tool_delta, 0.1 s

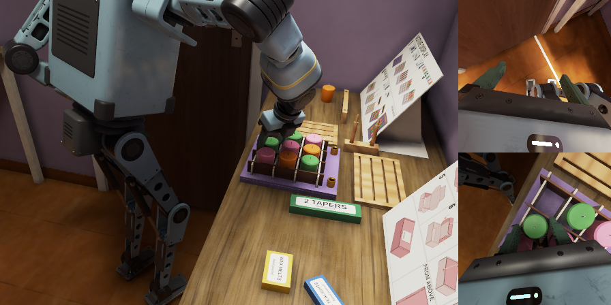R 137 573 928, -18 92 34, 88 0 47, 58. L -336 810 1375, 48 84 26, 57 -7 -82, 110. Base. Camera 1447, 2 55 83, 100 -3 0

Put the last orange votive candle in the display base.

R509503483500500500500 L500500500 B500500500
